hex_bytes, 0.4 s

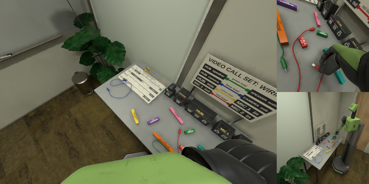R 392 817 29, -4 98 -21, 20 21 96, 15, tips 15 32 125, 23 62 126, 6 61 125, -10 40 66. Base. Head -9 57. Camera 845, 0 84 54, 100 0 0

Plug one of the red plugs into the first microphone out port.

80482A8887D67E6811D91800800800800800800800800800800800800800800800800800
